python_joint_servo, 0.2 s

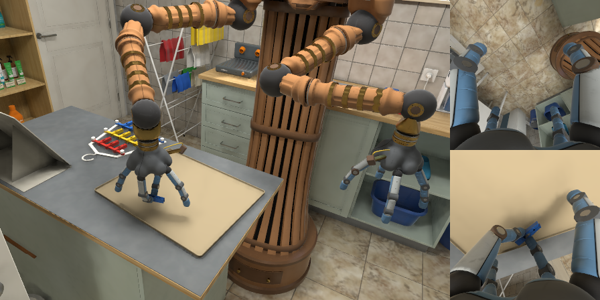R joints 41 91 -117 83 94 -63 36, 757 -301 62, 0 0 -100, 100 9 0, 8, tips 0 -13 178, 116 0 176, 0 14 178, -118 0 176. L joints -41 71 92 117 -72 -97 16, 580 377 150, 0 0 -100, 0 -100 0, 195, tips 0 110 179, 110 0 179, 0 -110 179, -110 0 179. Torso joints 455. Base. Camera 1440 141 704, -83 -25 -50, -32 94 6
right.servo_j([0.722, 1.586, -2.041, 1.449, 1.642, -1.102, 0.620])
right.gripper.move(0.008)
right.move_thumb(0.000, -0.013, 0.178)
right.move_index(0.116, 0.000, 0.176)
right.move_middle(0.000, 0.014, 0.178)
right.move_ring(-0.118, 0.000, 0.176)
left.servo_j([-0.722, 1.241, 1.598, 2.035, -1.260, -1.693, 0.273])
left.gripper.move(0.195)
left.move_thumb(0.000, 0.110, 0.179)
left.move_index(0.110, 0.000, 0.179)
left.move_middle(0.000, -0.110, 0.179)
left.move_ring(-0.110, 0.000, 0.179)
torso.move(0.455)
base.move(0.000, 0.000, 0.000)

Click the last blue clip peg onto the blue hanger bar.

right.servo_j([0.822, 1.622, -2.068, 1.599, 1.608, -1.069, 0.536])
right.gripper.move(0.000)
right.move_thumb(0.000, 0.001, 0.169)
right.move_index(0.116, 0.000, 0.177)
right.move_middle(0.001, -0.007, 0.165)
right.move_ring(-0.115, 0.000, 0.177)
left.servo_j([-0.722, 1.243, 1.595, 2.036, -1.263, -1.695, 0.272])
torso.move(0.453)
